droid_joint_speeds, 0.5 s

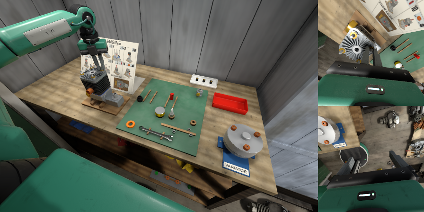R joints 150 83 -128 124 -72 104 -139, 397 -423 254, 0 0 -100, 0 -100 0, 110. L joints 117 71 -108 92 -81 98 54, 557 513 220, -1 -1 -100, 55 -84 0, 12. Torso joints 575. Base. Head 22 46. Camera 128 30 546, 64 26 -73, 37 -93 0

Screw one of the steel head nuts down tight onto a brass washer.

[0.00, 0.00, 0.00, 0.00, 0.00, 0.00, 0.00, 0.00, -0.05, 0.00, 0.06, 0.00, -0.02, 0.02, -2.00, 1.00, 0.000, 0.000, 0.000, 0.000, 0.00, 0.00]
